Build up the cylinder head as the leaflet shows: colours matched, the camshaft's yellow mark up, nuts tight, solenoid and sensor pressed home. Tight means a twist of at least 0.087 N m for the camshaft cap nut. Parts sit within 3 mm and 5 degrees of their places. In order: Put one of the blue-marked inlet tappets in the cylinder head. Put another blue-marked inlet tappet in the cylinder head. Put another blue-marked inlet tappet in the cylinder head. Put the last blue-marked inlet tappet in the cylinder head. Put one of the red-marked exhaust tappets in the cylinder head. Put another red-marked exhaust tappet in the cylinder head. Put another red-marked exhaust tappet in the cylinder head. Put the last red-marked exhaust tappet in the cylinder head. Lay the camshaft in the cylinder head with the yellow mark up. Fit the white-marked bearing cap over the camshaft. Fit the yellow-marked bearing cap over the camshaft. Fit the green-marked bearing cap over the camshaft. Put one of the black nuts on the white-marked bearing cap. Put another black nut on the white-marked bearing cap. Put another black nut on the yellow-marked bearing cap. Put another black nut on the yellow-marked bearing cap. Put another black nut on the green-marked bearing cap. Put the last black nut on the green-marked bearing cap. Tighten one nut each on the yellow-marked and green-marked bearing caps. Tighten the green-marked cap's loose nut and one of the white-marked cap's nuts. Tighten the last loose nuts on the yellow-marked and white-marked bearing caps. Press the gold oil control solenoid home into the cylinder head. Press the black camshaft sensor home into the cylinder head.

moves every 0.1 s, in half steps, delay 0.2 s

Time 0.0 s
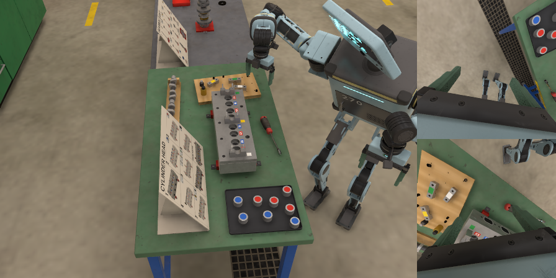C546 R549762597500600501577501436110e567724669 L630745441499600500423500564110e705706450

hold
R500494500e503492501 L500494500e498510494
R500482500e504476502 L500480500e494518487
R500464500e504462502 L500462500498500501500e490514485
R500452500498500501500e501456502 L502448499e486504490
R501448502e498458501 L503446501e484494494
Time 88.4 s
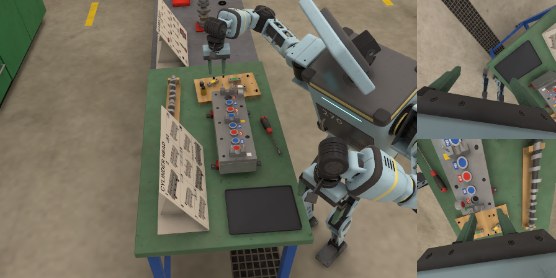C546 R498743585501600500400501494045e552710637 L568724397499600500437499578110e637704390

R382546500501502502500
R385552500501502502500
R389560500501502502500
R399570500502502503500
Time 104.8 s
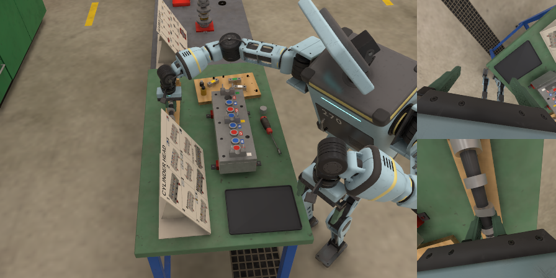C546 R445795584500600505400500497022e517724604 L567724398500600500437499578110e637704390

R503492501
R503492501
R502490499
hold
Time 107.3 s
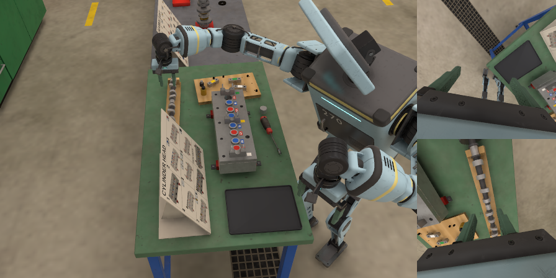C546 R445756584500600505400500497045e518713605 L568724397499600500437499578110e637704390

hold
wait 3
R497502499
hold
hold
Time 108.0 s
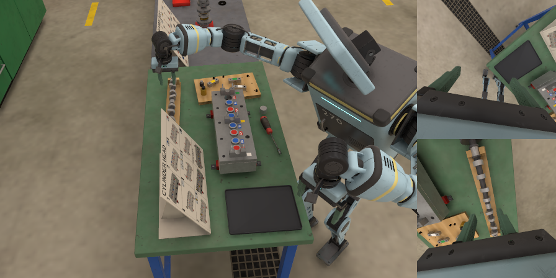C546 R445755584500600505400500497045e518713604 L568724397499600500437499578110e637704390

hold
R500500500 B499501500
B497505498
B494512496
B492518493
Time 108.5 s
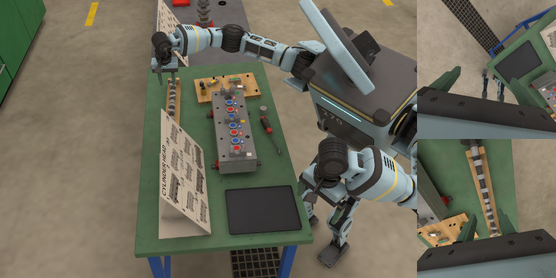C546 R445755584500600505400500497045e517713604 L568724397500600500437499578110e637704390

B490524492
B487528490
B485532489
B484534487
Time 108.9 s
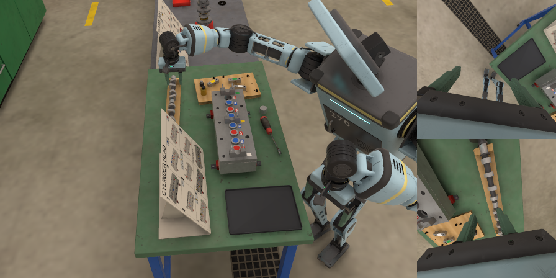C546 R455755584500600505400500499045e526713603 L573724395500600500439499579110e642704387

B484536487
B484536487
B484535488
B485533488
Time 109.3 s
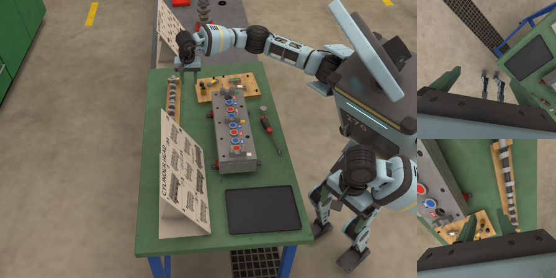C546 R472755583500600505400500503045e543713600 L583724390499600500442499581110e651704380

B486530489
B488526490
B490521493
B493515495
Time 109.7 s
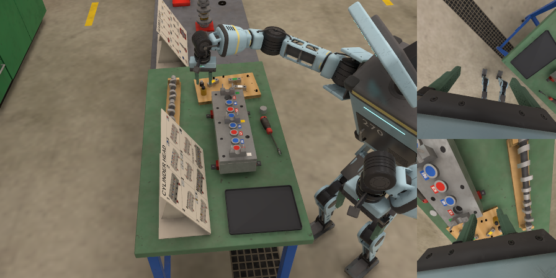C546 R488755582500600505400500506045e560713596 L593724385499600501445499583110e660704373

B496509497
hold
hold
hold
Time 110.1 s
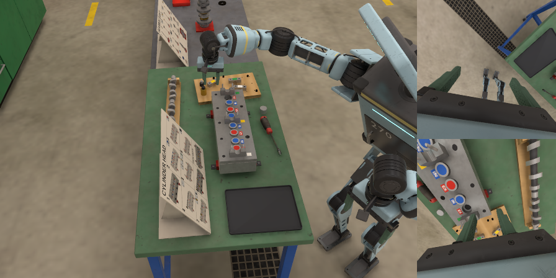C546 R494755581500600505400500508045e568713594 L596724383499600501446499584110e664704369

hold
hold
hold
hold
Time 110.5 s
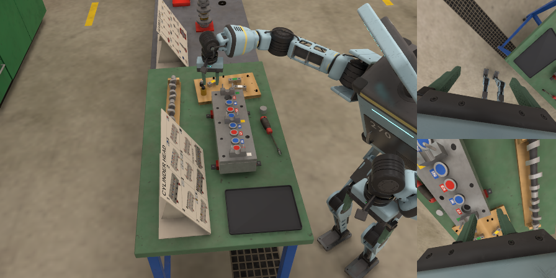C546 R494755582501600505400500508045e568713594 L596724383499600500446499584110e664704369

R503500501500500500503
R517500503
R536500507
R565500512
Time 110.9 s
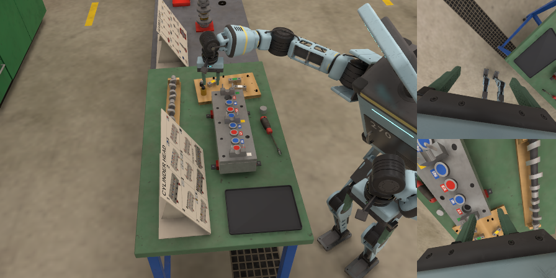C546 R495755582501600505400500508048e568713594 L596724383500600501446499584110e664704369

R588500516
R603500518
R610498518497500499500
R613498518492500498500
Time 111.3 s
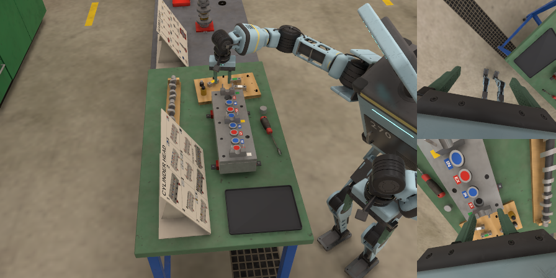C546 R509755585500600506400499508048e578717606 L596724383499600501446499584110e664704369

R611502515482498498500
R607508513467494498500
R597514512454494500500e615532546
R589524515448494501500e626514541
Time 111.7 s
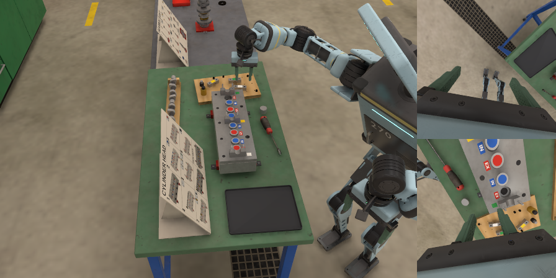C546 R530755588499600500400499507048e596726619 L596724383499600501446499584110e664704369

R584536521447492500500e625514529
R564552524447492500500
R542568527447494500500
R522580529448494498500e535544495
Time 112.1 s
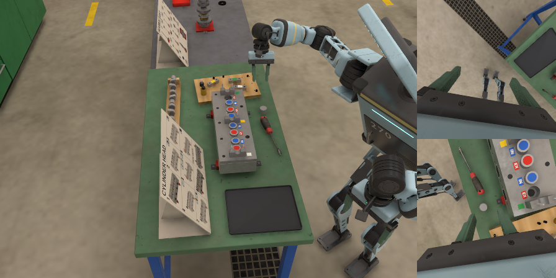C546 R552762592500592461400500501048e621731628 L596724383499600501446499584110e664704369

R506584527448492498500e503548491
R501586516453494498500e485548488
R502584503462496497500e479544487
R503574491476496499500e483534489
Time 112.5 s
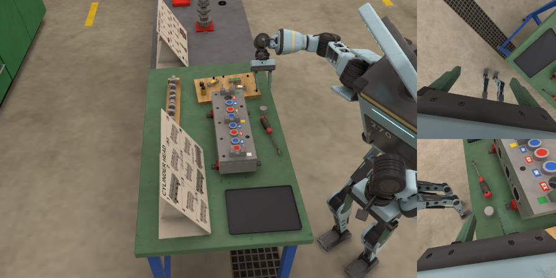C546 R555779597504570429400500495048e630740627 L596724383499600501446499584110e665703369

R503562483e493522493
R502544484500500500500e497516495
R501528487
R500514493
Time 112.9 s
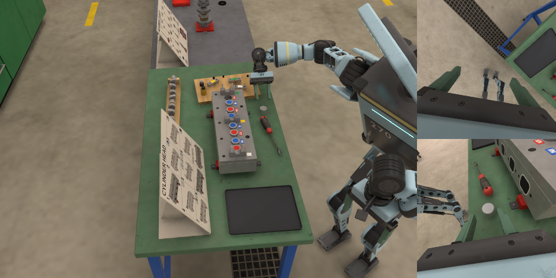C546 R556793595506558419400500493048e627748625 L596724383499600500446499584110e664704369

R501506497500500500500
hold
hold
R500500500
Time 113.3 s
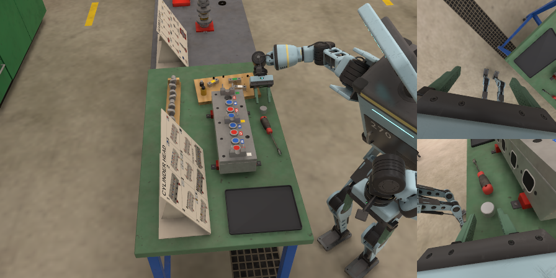C546 R556796593506558419400500493048e627749624 L596724383499600500446499584110e664704369

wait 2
R497506492
R496512486
R496514483
R499514481
R501514480
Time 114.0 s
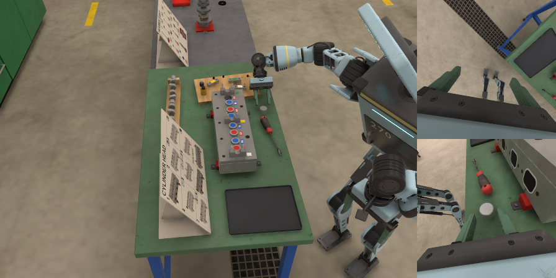C546 R555798591506558419400500493048e627750624 L596724383499600501446499584110e664704369

R501512480
R502510484
R501510487
R501508490
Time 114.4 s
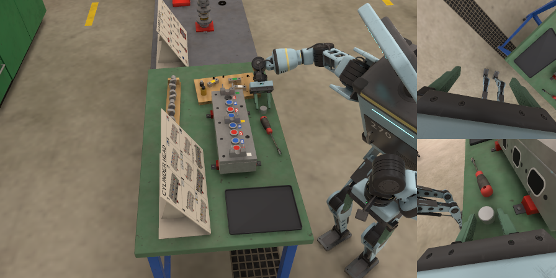C546 R555801587506558419400500493048e627751624 L596724383499600500446499584110e664704369

R501504494
R501502497
hold
hold
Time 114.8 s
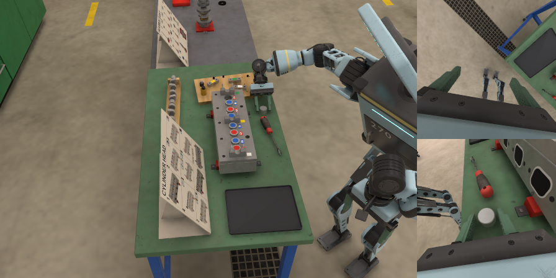C546 R556802585506558419400500493048e627751624 L596724383499600500446499584110e664704369

hold
R500500500500500500460
R500500500500500500460
R500500500500500500460
hold
R500498500
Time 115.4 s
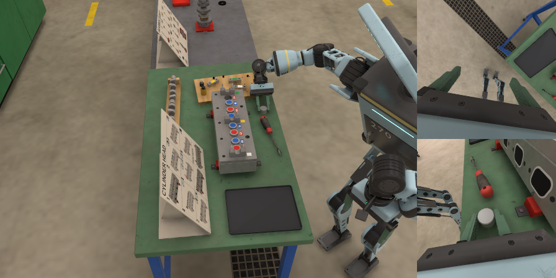C546 R556802585506558419400500493034e627751624 L596724383499600501446499584110e664704369

R500492500
R500490500506500501500
R500490500513500501500
R500492500523500502500e507482507
R500492500533500502500e508476509
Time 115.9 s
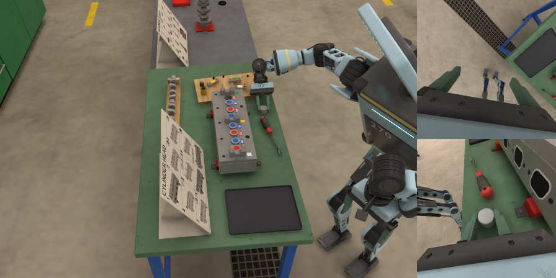C546 R556801585506560420400500493034e627751624 L596724383499600500446499584110e664704369

R500494500538500503500e507468510
R500496500543498503500
R500496500545498503500
R500496500548500504500e491462508
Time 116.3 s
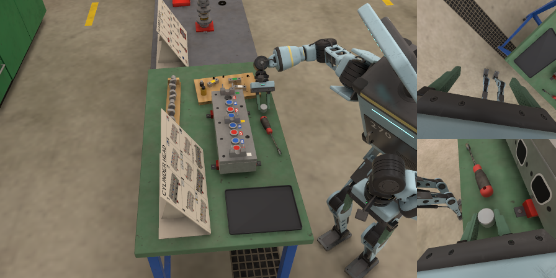C546 R556800586505576435400500493034e629745626 L596724383499600501446499584110e664704369

R500498500553500503500
R500498500555500504500e471464503
R500500500554498505500
R500500500555498504500e451476495
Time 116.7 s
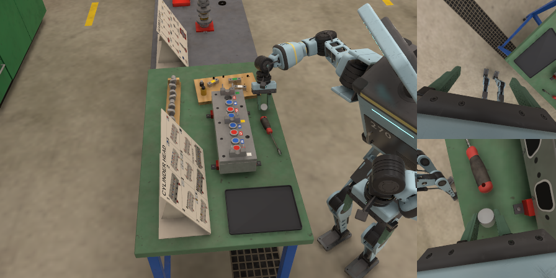C546 R556799586503594467400501493033e627736628 L596724383500600500446499584110e664704369

R501502502554500502500
R499502503551500504500
R499504503550500503500
R499502503547500502500
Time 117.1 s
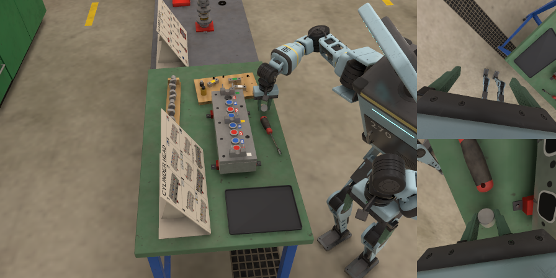C546 R556799586500600508400500493033e617731627 L596724383499600500446499584110e664703369

R501502502544500502500
R501504502540500502500
R500504500531500503500
R501506502523500502500
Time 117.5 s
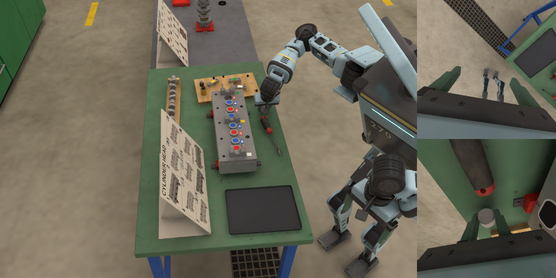C546 R556800587498591542400501493033e601726622 L596724383500600500446499584110e664704369

R501508502514500500500
R500508500
R500508500
R500506500
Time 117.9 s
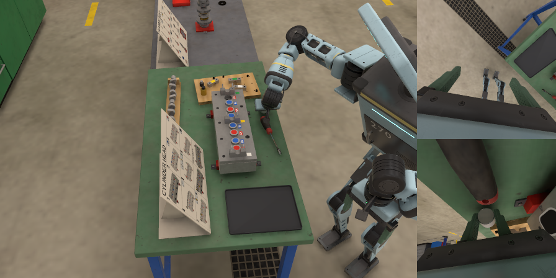C546 R555801587496581558400500493034e592726617 L596724383499600500446499584110e664704369

R500504500
hold
hold
R500502500500500500510
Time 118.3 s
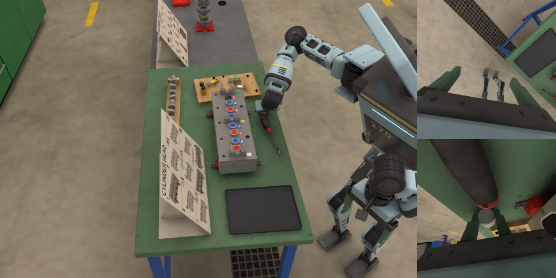C546 R555802587496581558400500493034e591726616 L596724383499600500446499584110e664704369

R500502500500500500508
hold
hold
R500500500494500499500
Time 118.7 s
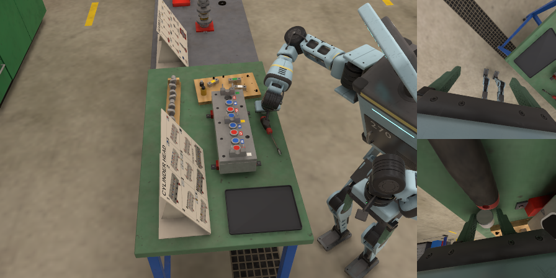C546 R555803587496581558400500493041e591726616 L596724383499600501446499584110e664704369

R500500500484500498500
R500500500476500499500
R500500500471500500500e557508527
R500500500470500498500
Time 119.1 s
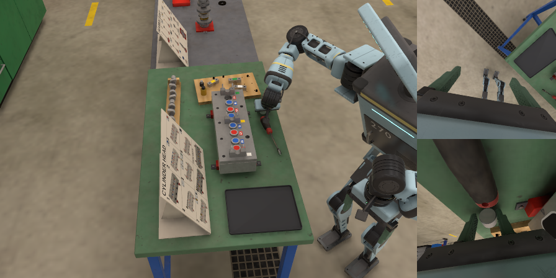C546 R555803587497585552400501493042e593726618 L596724383500600501446499584110e664704369

R499500498467500498500
R500500500464500497500
R500500500463500498500
R500500500462500497500
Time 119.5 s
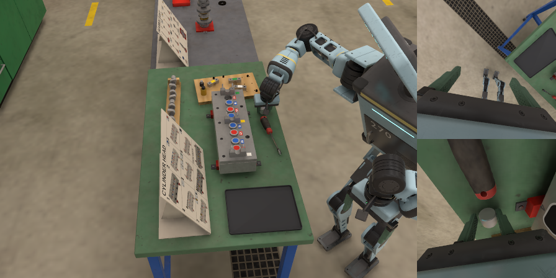C546 R555803587498595531400500493042e605727623 L596724383499600501446499584110e664704369

R500500500462500497500e551518512
R500500500460500498500
R500500500460502498500
R498500501457502497500
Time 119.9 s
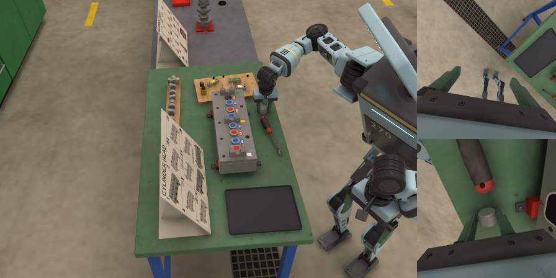C546 R556803587500600503400501493042e616729627 L596724383500600501446499584110e664704369

R498500501457500497500e533522502
R500500500460500498500
R500500500460500498500e522532497
R500500500460500498500
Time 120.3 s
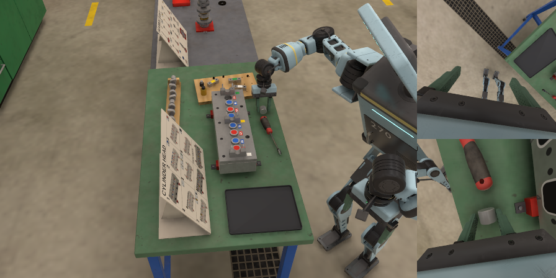C546 R555803587502597475400500493042e624733628 L596724383499600501446499584110e664704369

R500500500462500497500
R501500502463502496500
R500500500464502497500
R500500500467500498500
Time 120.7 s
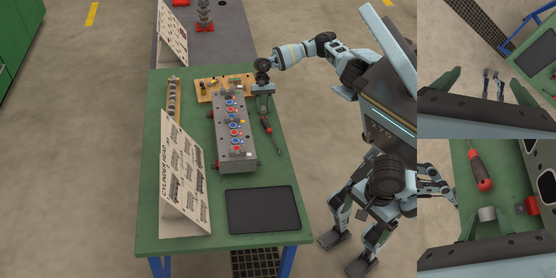C546 R556803586504585448400500493042e628739627 L596724383499600501446499584110e665703369

R500500500469500497500e494530492
R502498499472500497500
R502498499474500498500
R501500502482500498500
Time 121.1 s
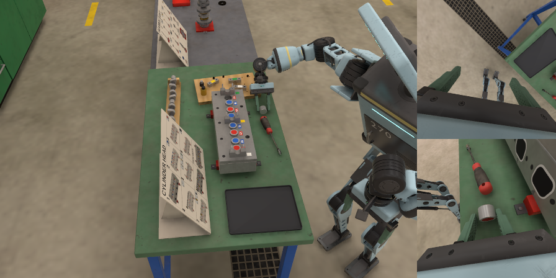C546 R555802586506567426400500493042e627745626 L596724383499600501446499584110e665704369

hold
R500500500498500501500
hold
R500500500500500500500
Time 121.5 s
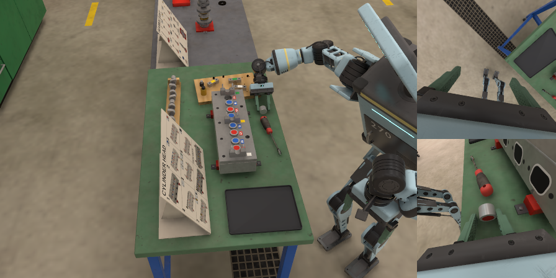C546 R556802586506558419400501493042e626748625 L596724383499600500446499584110e664704369

R500500500500500500460
R500500500500500500460
R500500500500500500464
hold
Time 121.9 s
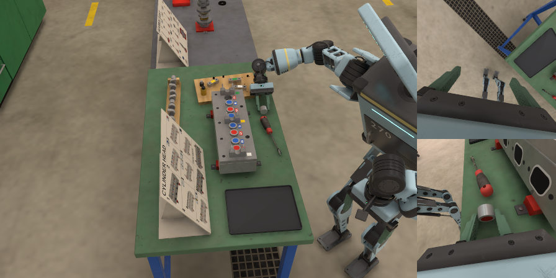C546 R556802586506558419400500493036e626748625 L596724383499600501446499584110e664704369

R500498500
R500494500
R500490500504500499500
R499490503513500501500
R499492503523500502500
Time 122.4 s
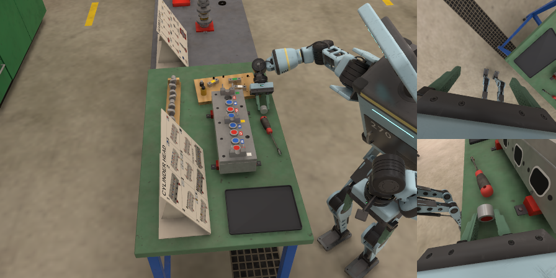C546 R556801586506559419400500493034e626748625 L596724383499600501446499584110e664704369

R499492503533500502500e508472509
R499492503538500503500e508470509
R499492503543500503500e503468508
R499494503547498502500
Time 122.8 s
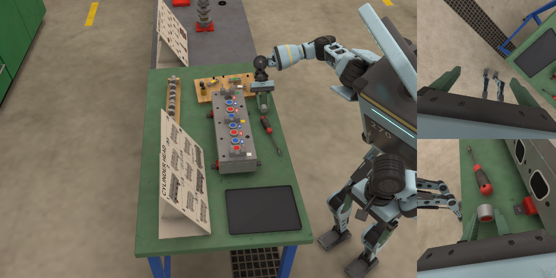C546 R555800587505573432400500493034e628743626 L596724383499600500446499584110e664704369

R498494501548498504500
R500496500551500504500
R500496500554500505500e478464503
R501498502555498504500
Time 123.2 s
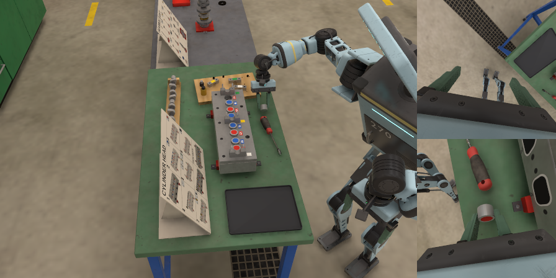C546 R555799588503593462400500493034e627735628 L596724383500600500446499584110e664704369

R501498502554498502500
R498498501553500503500e447478492
R498498501553500503500
R500500500551500504500
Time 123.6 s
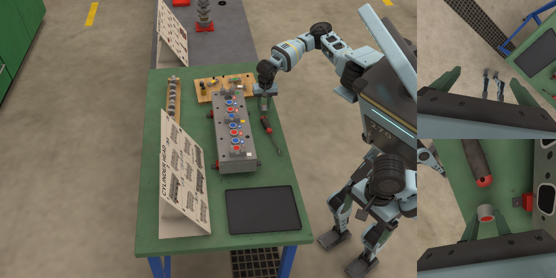C546 R556798588501600497400501492034e620728628 L596724383499600500446499584110e664704369

R502502499548500504500
R500502500543500503500
R500504500540500502500
R501506502533500502500
